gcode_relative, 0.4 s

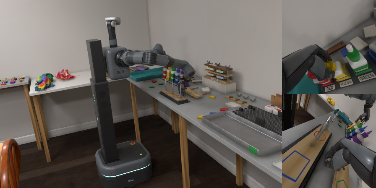R 465 -354 19, 1 0 -100, 1 100 0, 8, tips 17 35 124, 24 57 125, 6 61 125, -13 40 67. L 609 149 129, 0 0 -100, -99 -17 0, 31, tips 16 -21 124, 25 -69 125, 6 -67 125, -13 -41 67. Base. Camera -482 -2172 669, 30 91 -29, 93 -34 -10

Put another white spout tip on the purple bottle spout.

T1 G91 G1 X0.0 Y0.0 Z0.0 A0.0 B0.0 C0.0 S0.0
T1 M100 (thumb) 1.0 6.5 -0.7
T1 M100 (index) -0.4 -2.2 -0.6
T1 M100 (middle) 0.0 -4.1 -0.9
T1 M100 (ring) 0.0 0.3 -2.8
T2 G91 G1 X0.0 Y0.0 Z0.0 A0.0 B0.0 C0.0 S14.3
T2 M100 (thumb) 0.9 -8.1 -1.3
T2 M100 (index) -1.0 4.2 -0.3
T2 M100 (middle) 0.0 2.1 -0.7
T2 M100 (ring) 0.1 0.1 -2.5
